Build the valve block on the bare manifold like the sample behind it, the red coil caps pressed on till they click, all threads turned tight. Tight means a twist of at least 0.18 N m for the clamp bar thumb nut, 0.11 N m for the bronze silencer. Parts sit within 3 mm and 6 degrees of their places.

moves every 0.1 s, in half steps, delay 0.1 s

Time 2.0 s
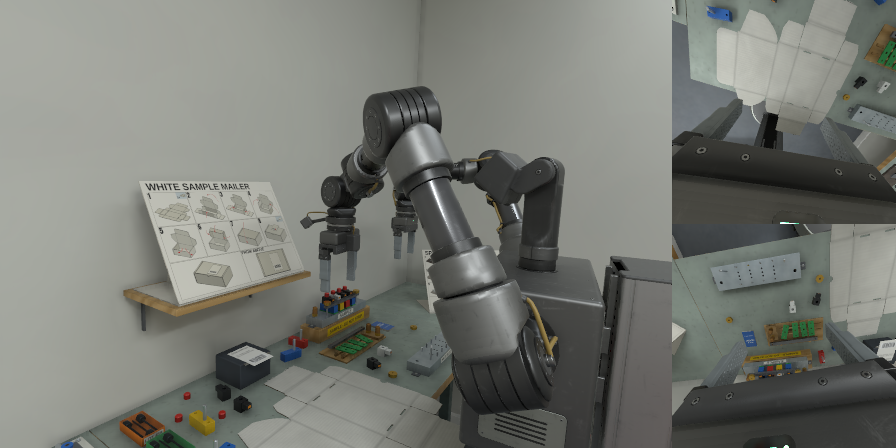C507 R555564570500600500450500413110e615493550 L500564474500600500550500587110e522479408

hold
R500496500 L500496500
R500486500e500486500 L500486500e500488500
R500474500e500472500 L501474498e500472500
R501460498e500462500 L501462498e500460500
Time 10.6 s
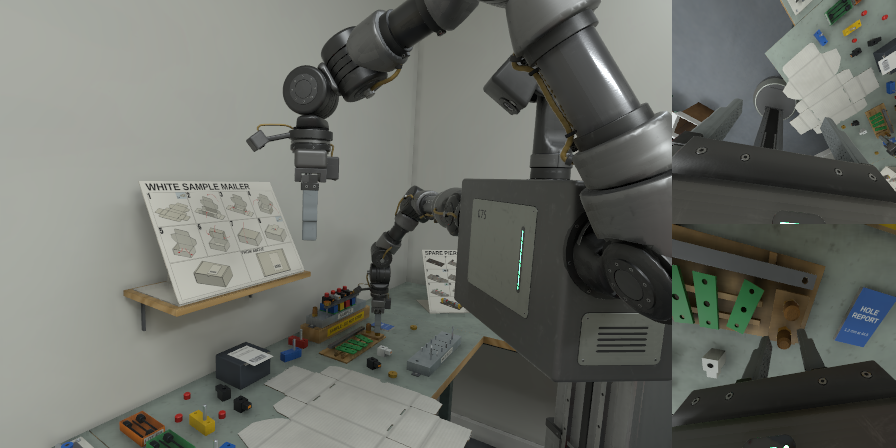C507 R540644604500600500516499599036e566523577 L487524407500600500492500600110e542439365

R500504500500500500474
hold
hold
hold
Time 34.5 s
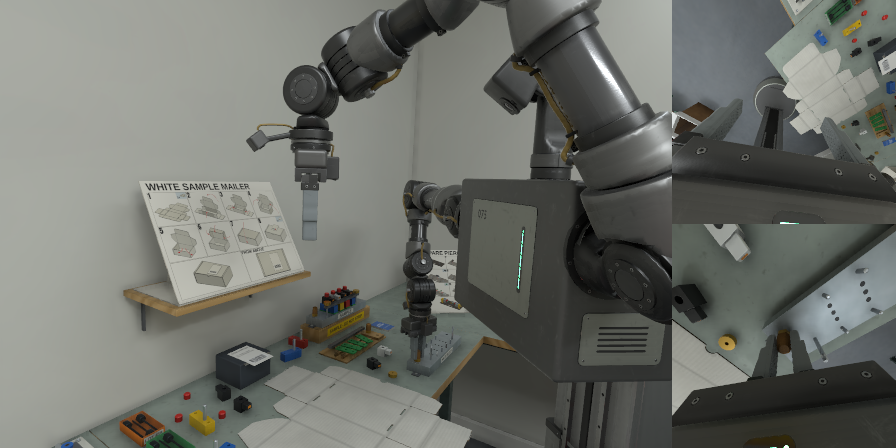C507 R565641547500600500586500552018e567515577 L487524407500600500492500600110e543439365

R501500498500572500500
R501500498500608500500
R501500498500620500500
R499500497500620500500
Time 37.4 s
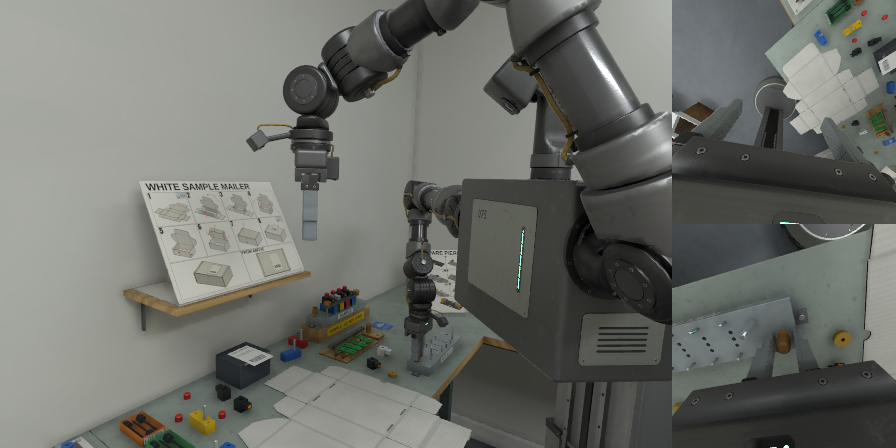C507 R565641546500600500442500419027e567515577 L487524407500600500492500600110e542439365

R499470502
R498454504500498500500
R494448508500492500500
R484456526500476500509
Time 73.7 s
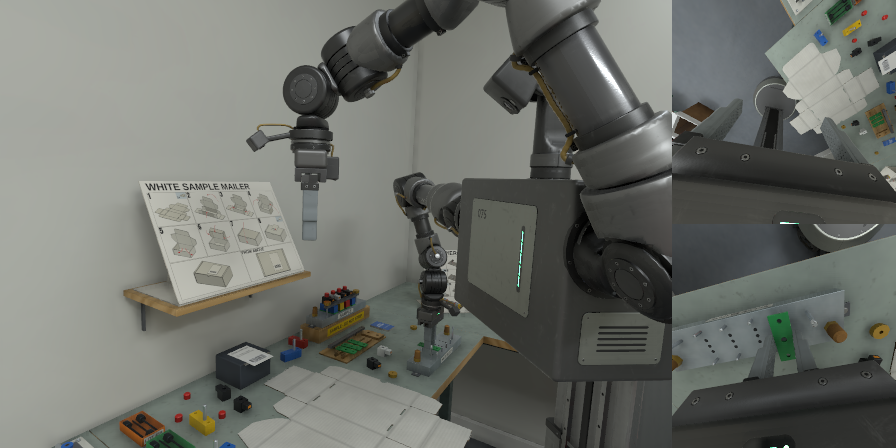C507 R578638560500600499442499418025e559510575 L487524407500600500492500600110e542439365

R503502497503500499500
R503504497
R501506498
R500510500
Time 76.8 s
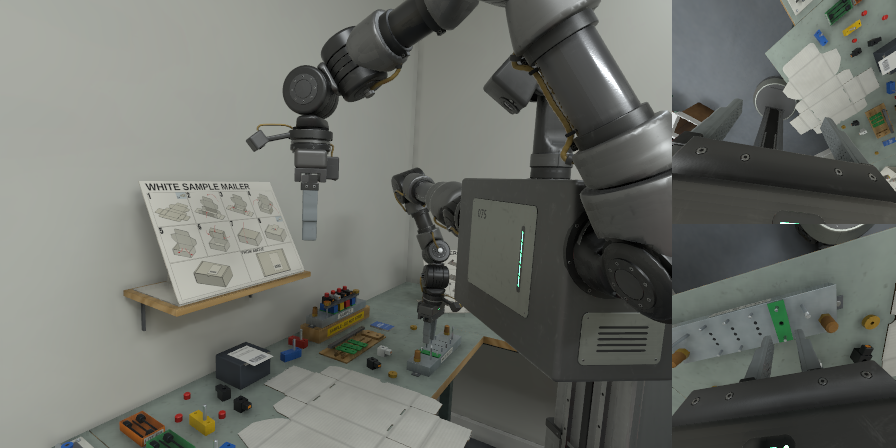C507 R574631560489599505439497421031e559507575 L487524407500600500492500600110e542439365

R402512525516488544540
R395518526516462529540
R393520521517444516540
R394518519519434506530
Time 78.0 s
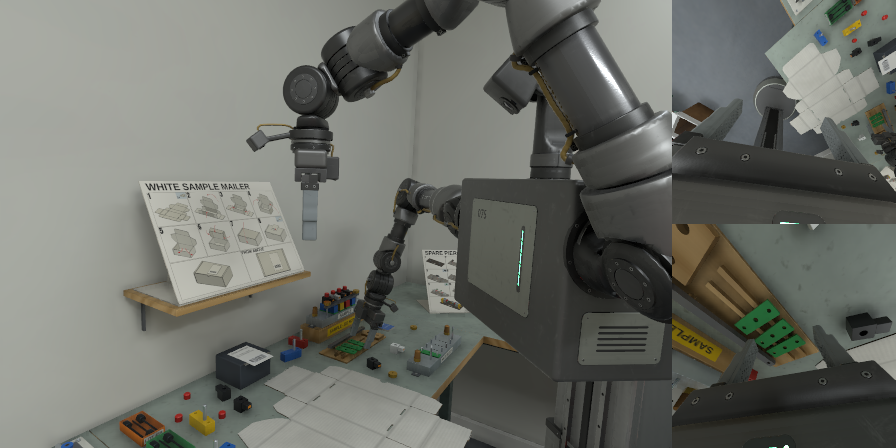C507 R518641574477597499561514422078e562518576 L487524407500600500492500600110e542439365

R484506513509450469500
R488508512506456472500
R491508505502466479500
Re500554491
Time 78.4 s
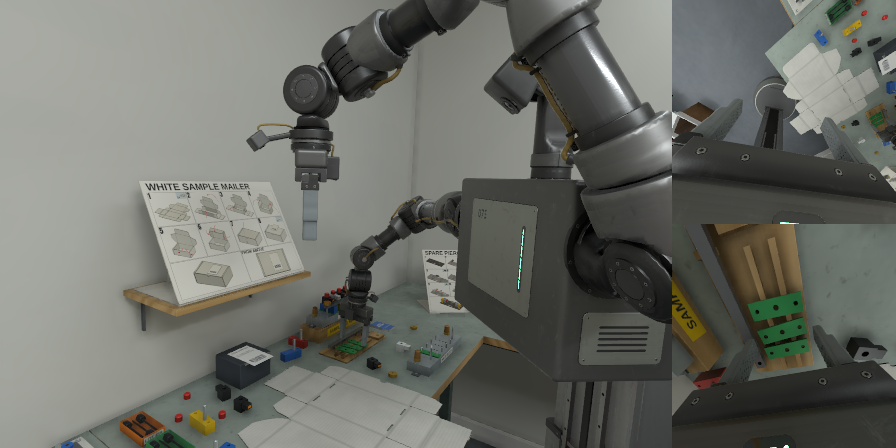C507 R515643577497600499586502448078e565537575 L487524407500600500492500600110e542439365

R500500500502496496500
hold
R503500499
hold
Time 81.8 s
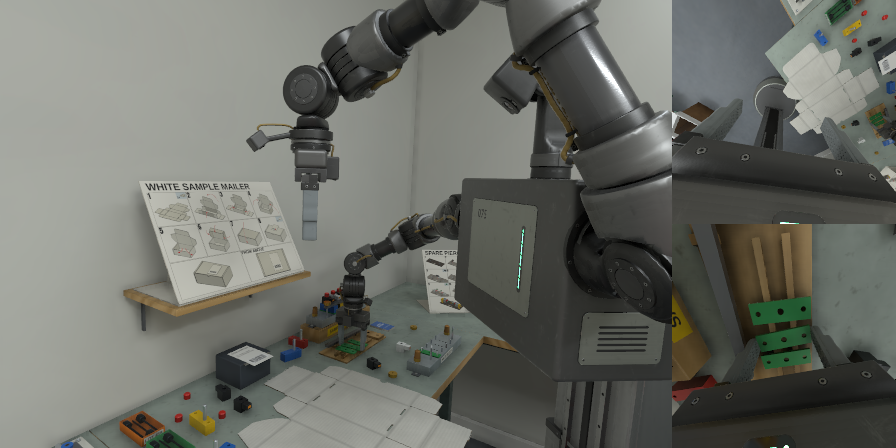C507 R515648577500600500588500452072e565544573 L487524407500600500492500600110e542439365

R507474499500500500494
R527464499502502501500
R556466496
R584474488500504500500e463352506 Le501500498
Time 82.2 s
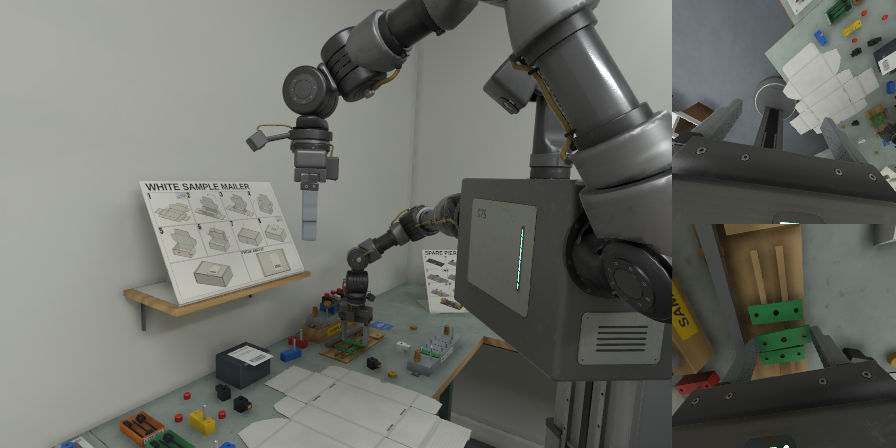C507 R520642577500600501587501451072e565530576 L487524407500600500492500600110e542439365

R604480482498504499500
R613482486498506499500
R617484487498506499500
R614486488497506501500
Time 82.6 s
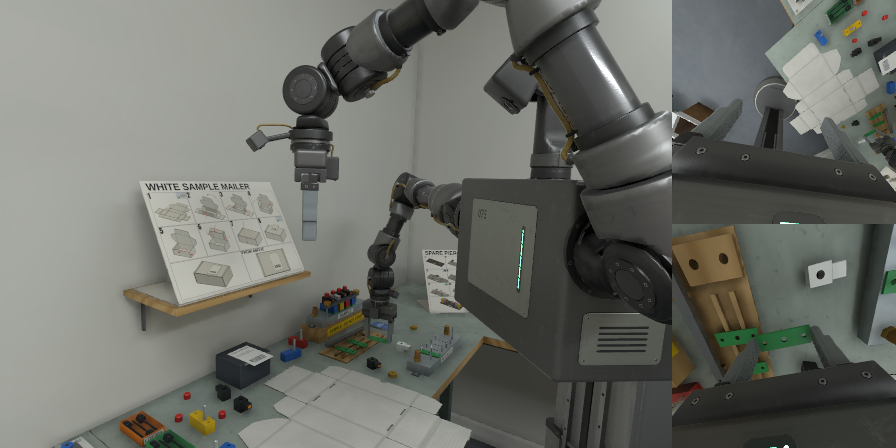C507 R543638573500600501585500448072e558508574 L487524407500600500492500600110e542439365

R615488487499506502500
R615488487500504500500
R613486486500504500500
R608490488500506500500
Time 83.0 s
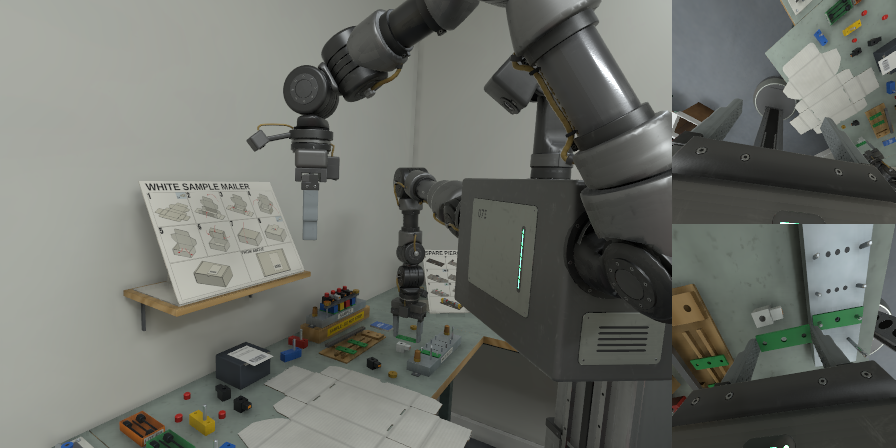C507 R567636570500600500583500445072e559503574 L487524407500600500492500600110e542439365

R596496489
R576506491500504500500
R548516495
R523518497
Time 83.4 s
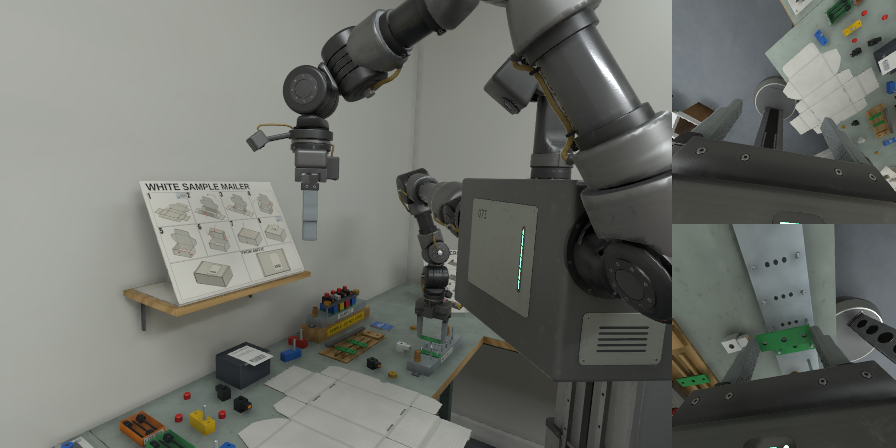C507 R583636568500600500582500442072e562508575 L487524407500600500492500600110e542439365

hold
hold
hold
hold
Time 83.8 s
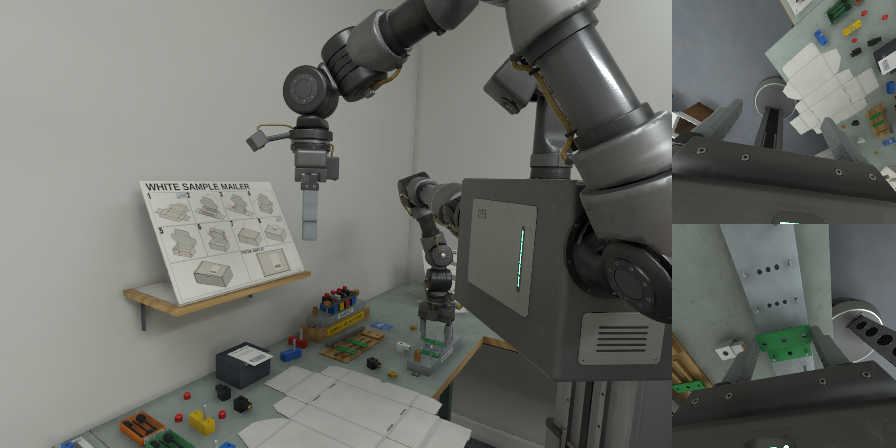C507 R584638568500600501582500442072e563509575 L487524407500600500492500600110e542439365

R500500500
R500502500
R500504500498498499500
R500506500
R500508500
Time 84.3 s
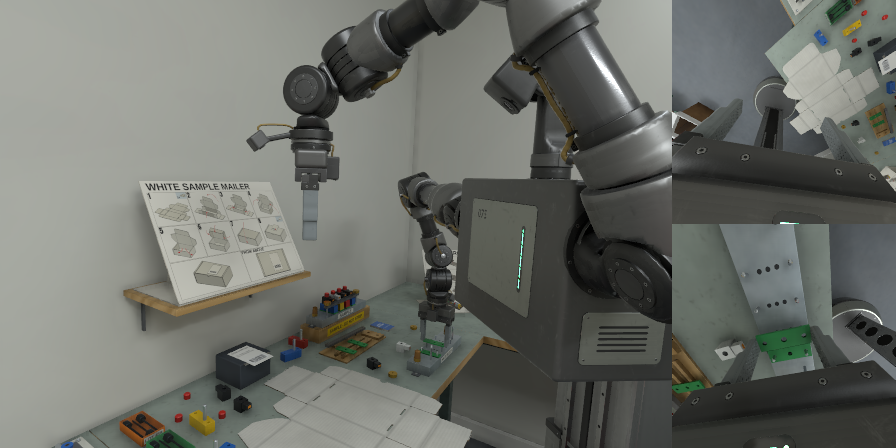C507 R584638568500600500582500443072e563510576 L487524407500600500492500600110e542439365

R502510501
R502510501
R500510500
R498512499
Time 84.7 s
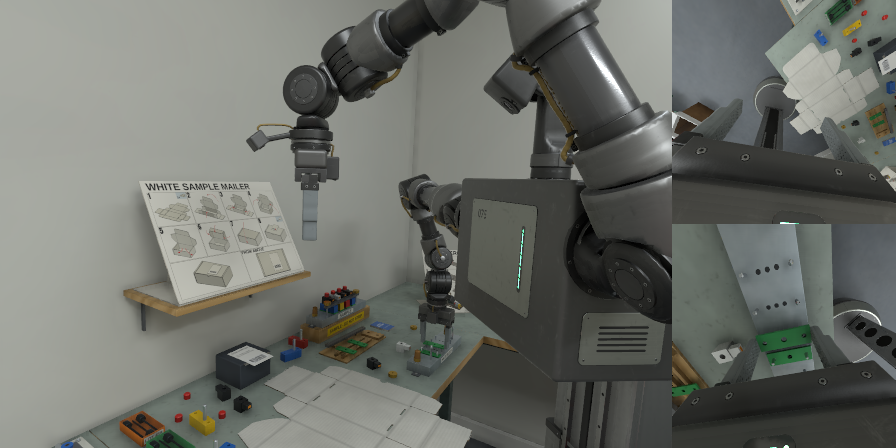C507 R584640568500600500582500443072e564512576 L487524407500600500492500600110e542439365

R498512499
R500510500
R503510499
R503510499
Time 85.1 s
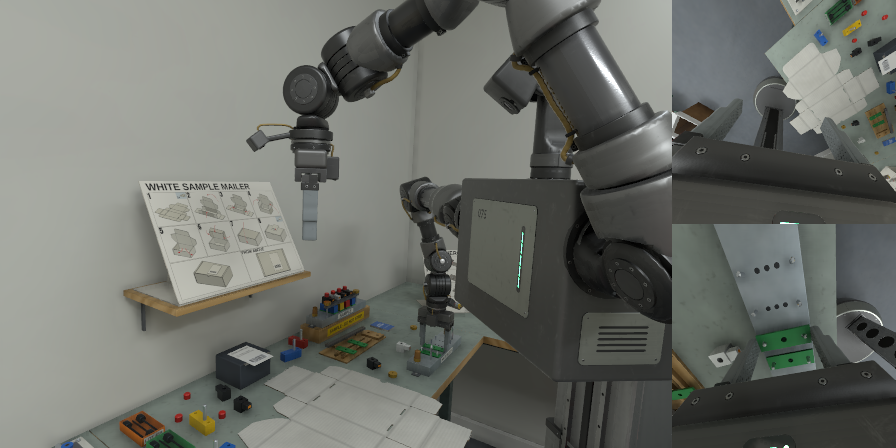C507 R584643568500600500582500443072e565514576 L487524407500600500492500600110e542439365

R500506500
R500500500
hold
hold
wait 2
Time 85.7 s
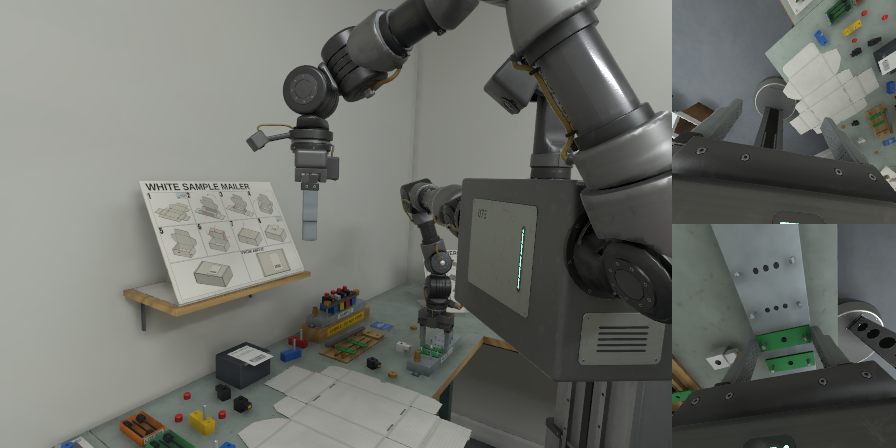C507 R584644568500600500582500443072e565514576 L487524407500600500492500600110e542439365

hold
R500500500500500500510
R500500500500500500505
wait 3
R501488498
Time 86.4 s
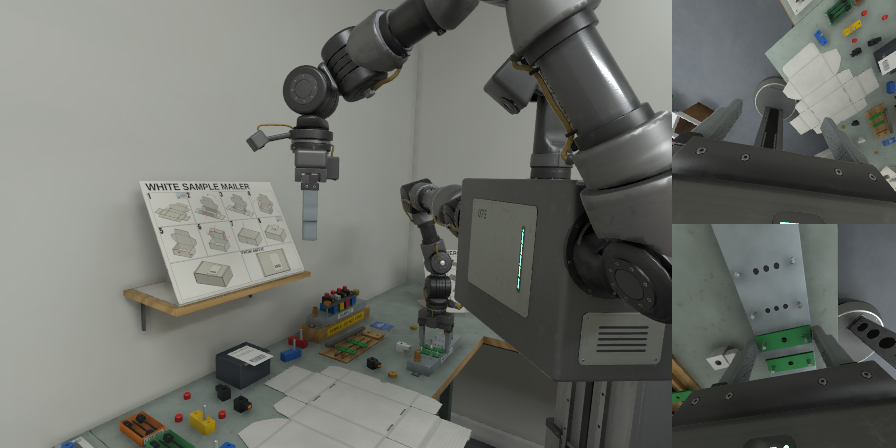C507 R584644568500600500582500443077e565514576 L487524407500600500492500600110e542439365

R501468498
R497452501500502500500
R493446501500504500500
R478456506500516500500
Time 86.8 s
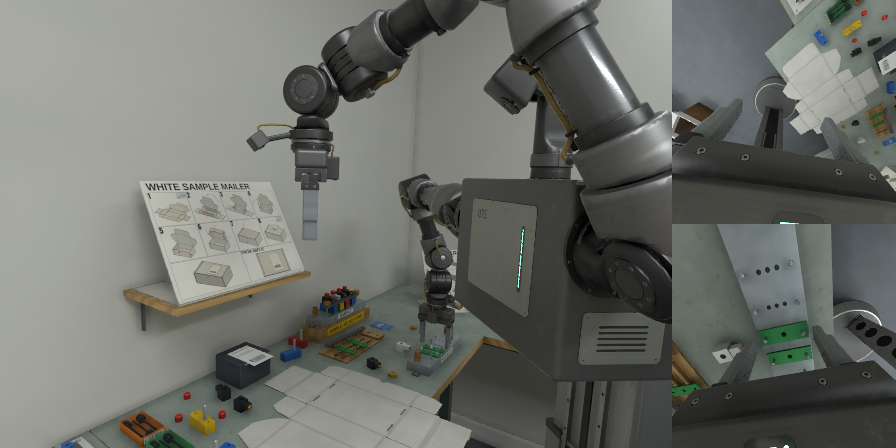C507 R584637568500600500582500442077e562507575 L487524407500600500492500600110e542439365

R454474511500534500465
R425492518500552500500
R405506524500566500500
R390512527500576500500
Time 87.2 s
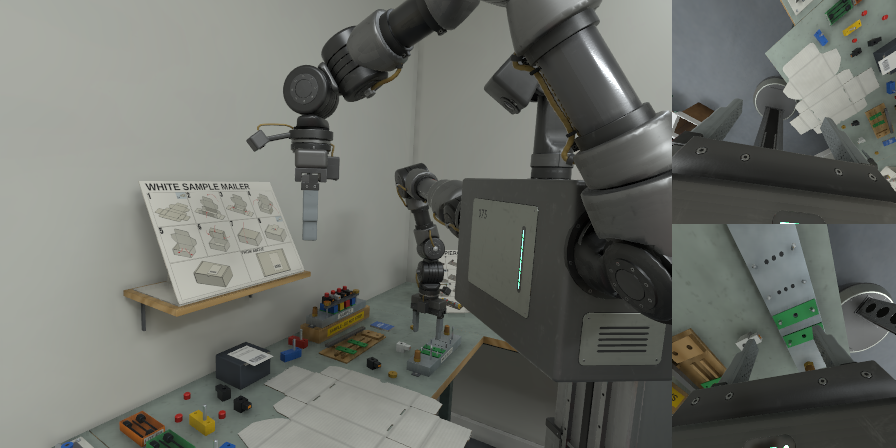C507 R572632571500600500562500422068e559501573 L487524407500600500492500600110e542439365

R390514528500578500500
R388514528500580500500
R386516527500582500500
R388514528500580500500
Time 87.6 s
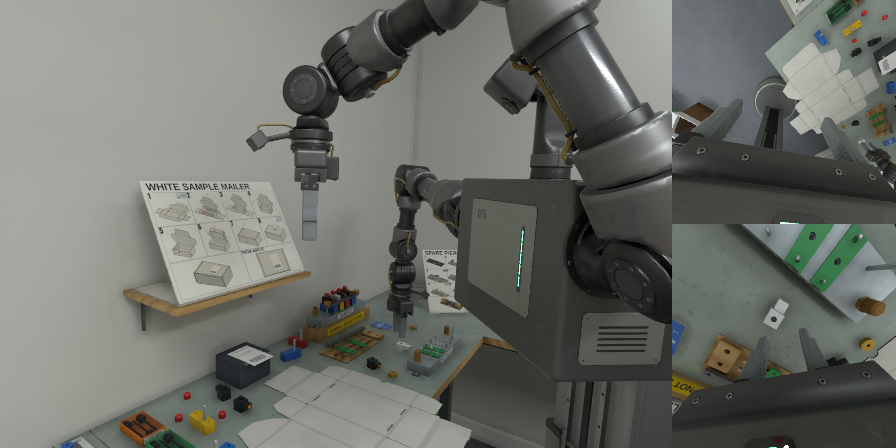C507 R549635577500600500510500401042e560505574 L487524407500600500492500600110e542439365

R390514528500578500500
R399516526503572499500
R414520522503562499500
R439524515500544500500
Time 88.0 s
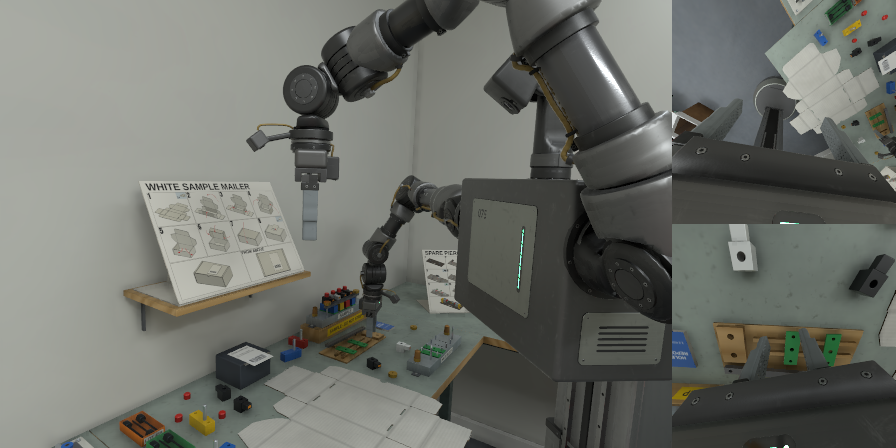C507 R527639583500600500457500410042e563521576 L487524407500600500492500600110e542439365

R468524508500526500500
R486520503
hold
R500500500502500501500
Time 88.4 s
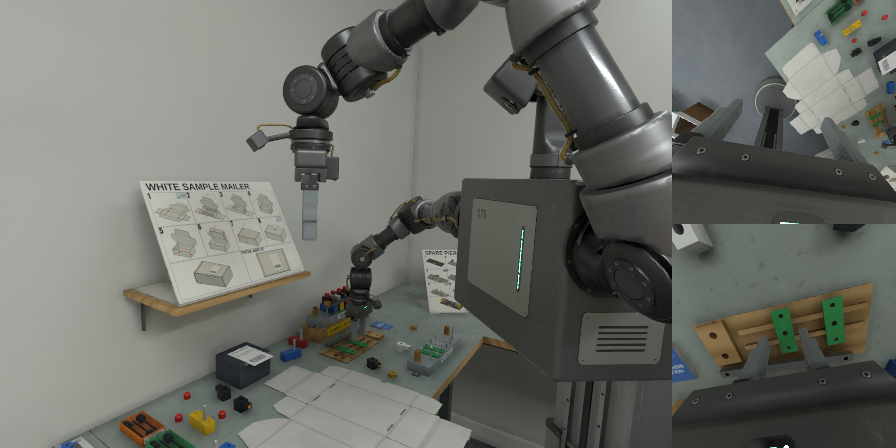C507 R520643585500600500442500418042e565532576 L487524407500600500492500600110e542439365

hold
hold
R502510501
R503520499
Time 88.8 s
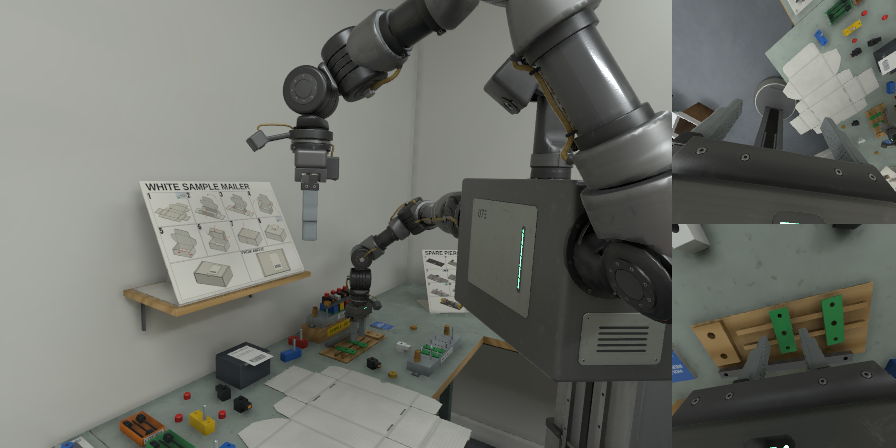C507 R520643585500600500442500418042e565532576 L487524407500600500492500600110e542439365

R502524496498500499500
R501518498
R498510499
R500504500
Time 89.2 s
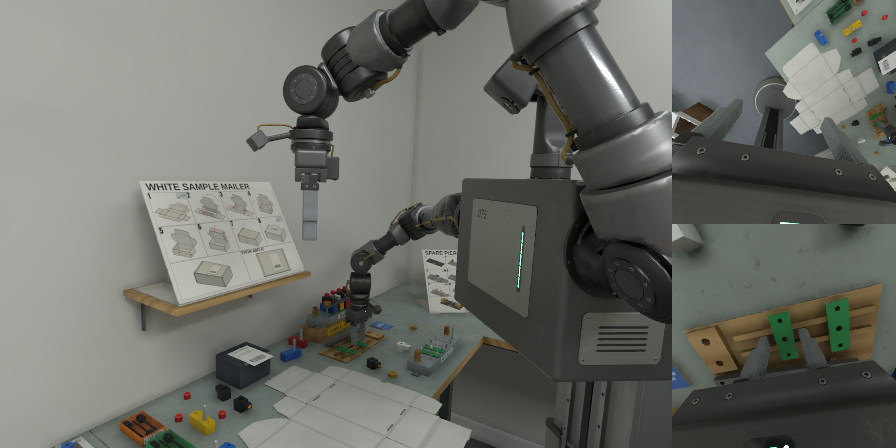C507 R520648584500600499442500418042e565537575 L487524407500600500492500600110e542439365

hold
hold
R500498500501500498478
hold
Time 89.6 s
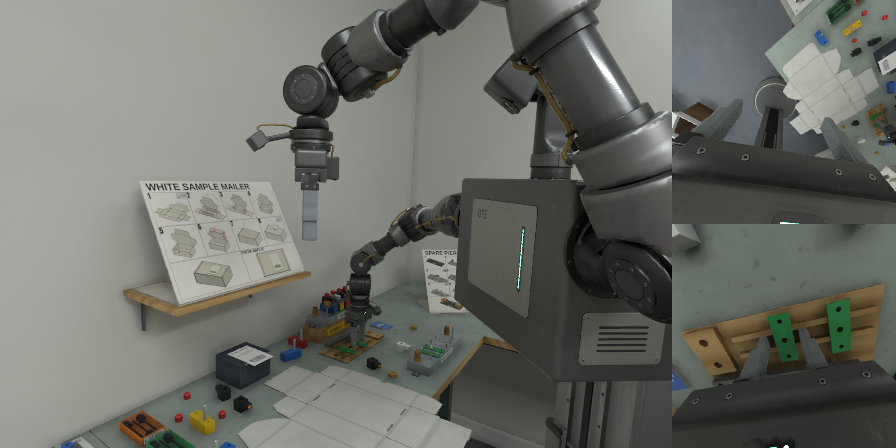C507 R520648584500600500442500418042e565537575 L487524407500600500492500600110e542439365

hold
hold
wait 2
R501498498
R504482500
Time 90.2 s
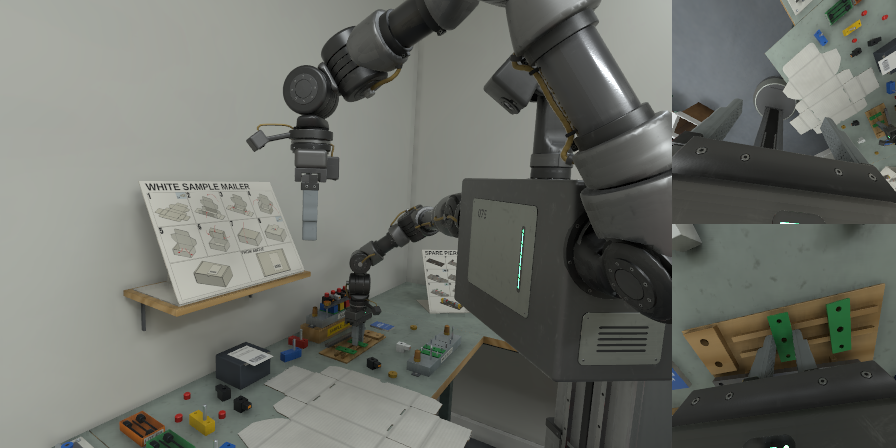C507 R520648584501600500442500418025e565537575 L487524407500600500492500600110e542439365

R515466500
R543464497
R572472490
R595478487499498502500
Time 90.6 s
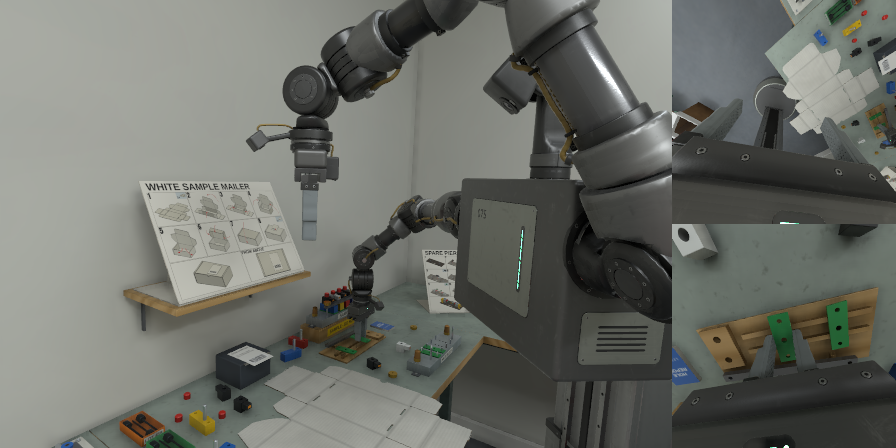C507 R526642584501600500442501418025e563521576 L487524407500600500492500600110e542439365

R610482487499500502500
R617484487
R613484490
R613486490
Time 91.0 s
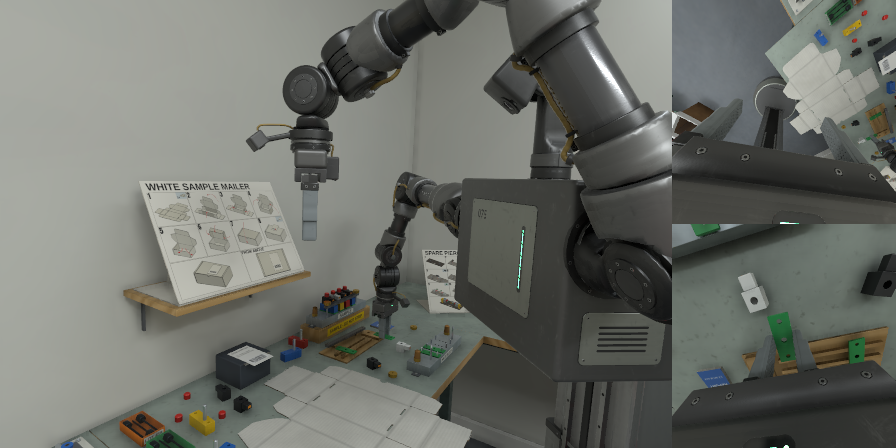C507 R549638581500600500442500418025e560506575 L487524407500600500492500600110e542439365

R614488488
R612488488
R612488488
R605492489
